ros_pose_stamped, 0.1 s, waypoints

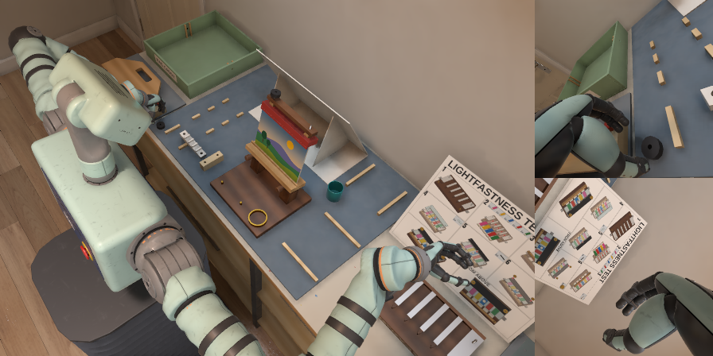R 484 -590 384, 48 -82 -32, 83 54 -13, 29, tips 12 18 104, 18 60 105, 4 60 105. L 330 446 68, 0 0 -100, -87 -50 0, 46, tips 13 -10 104, 17 -69 105, 4 -69 105. Base. Camera -46 -626 1192, 37 45 -81, 78 -62 1
right_pose: {position: {x: 0.4836, y: -0.5902, z: 0.3836}, orientation: {x: 0.354, y: 0.732, z: -0.326, w: 0.483}}
right_gripper: {position: 0.0289}
right_thumb: {thumb_x: 0.0122, thumb_y: 0.0184, thumb_z: 0.1040}
right_index: {index_x: 0.0177, index_y: 0.0598, index_z: 0.1050}
right_middle: {middle_x: 0.0038, middle_y: 0.0599, middle_z: 0.1054}
left_pose: {position: {x: 0.3297, y: 0.4457, z: 0.0676}, orientation: {x: -0.865, y: 0.502, z: 0.001, w: 0.002}}
left_gripper: {position: 0.0462}
left_thumb: {thumb_x: 0.0129, thumb_y: -0.0100, thumb_z: 0.1044}
left_index: {index_x: 0.0173, index_y: -0.0686, index_z: 0.1050}
left_middle: {middle_x: 0.0037, middle_y: -0.0689, middle_z: 0.1047}
base: {forward: 0.0000, left: 0.0000, turn_left: 0.000}

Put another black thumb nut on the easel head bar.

right_pose: {position: {x: 0.4840, y: -0.5904, z: 0.3838}, orientation: {x: 0.352, y: 0.732, z: -0.325, w: 0.484}}
right_gripper: {position: 0.0294}
right_thumb: {thumb_x: 0.0123, thumb_y: 0.0182, thumb_z: 0.1040}
right_index: {index_x: 0.0176, index_y: 0.0594, index_z: 0.1052}
right_middle: {middle_x: 0.0038, middle_y: 0.0591, middle_z: 0.1055}
left_pose: {position: {x: 0.3307, y: 0.4441, z: 0.0673}, orientation: {x: -0.865, y: 0.502, z: 0.000, w: 0.001}}
left_thumb: {thumb_x: 0.0121, thumb_y: -0.0095, thumb_z: 0.1044}
left_index: {index_x: 0.0182, index_y: -0.0680, index_z: 0.1050}
base: {forward: 0.0000, left: 0.0002, turn_left: 0.000}
